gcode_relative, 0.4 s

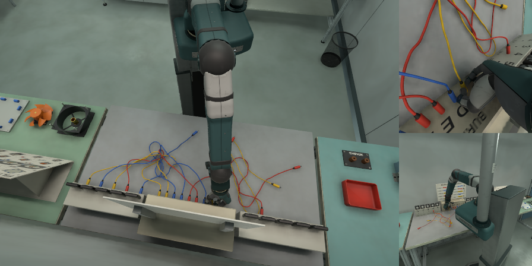R 692 -79 45, 29 -62 -73, 29 78 -56, 1, tips 19 34 106, 19 56 108, 7 45 63. Base. Camera 790 -131 943, -44 6 -90, 17 98 -1

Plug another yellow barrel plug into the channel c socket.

G91 G1 X-2.3 Y0.8 Z0.0 A-0.1 B0.2 C0.1 S0.0
M100 (thumb) -0.3 -9.2 5.7
M100 (index) -1.6 9.8 6.2
M100 (base) 0.3 0.0 0.0
